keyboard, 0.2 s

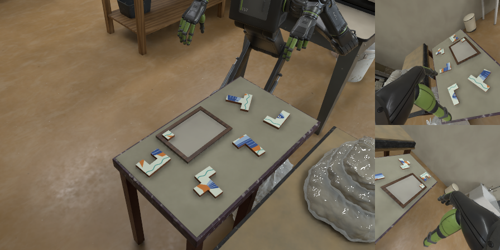R 51 691 1205, 0 100 0, -57 0 -82, 96, tips 15 -12 123, 21 106 124, 4 106 125, -13 107 122, -28 104 102. L 444 691 1112, 0 100 0, 57 0 82, 96, tips 15 12 123, 23 -106 124, 6 -106 125, -10 -40 66, -22 -39 60. Base. Camera 1006, 2 71 70, 100 -3 0

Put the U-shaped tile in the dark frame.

R> a1 w1 L> a1 r1 w1 B 16 -41 2.5
